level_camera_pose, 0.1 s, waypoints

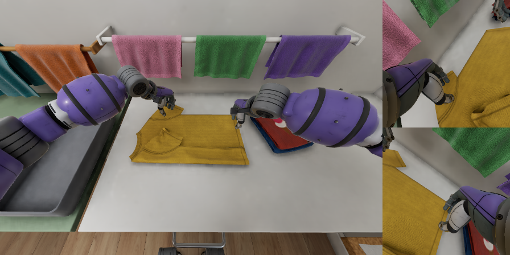R 181 425 366, 0 100 -1, 1 1 100, 32, tips 15 23 124, 21 71 125, 4 70 125, -12 71 121. L -103 429 436, 0 100 0, -51 0 -86, 32, tips 15 -23 124, 21 -70 125, 4 -70 125, -13 -71 122. Base. Head 0 52. Camera 1288, 0 78 62, 100 0 0
R545606341500600499501501600032t500500500i500500500m500500500r500500500 L474607359500600500449500414032t500500500i500500500m500500500r500500500 B500500500 E500500

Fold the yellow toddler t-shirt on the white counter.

R545608344500600499501501600033t500499500m500501500 L474609362500600500451500413032 B499500500
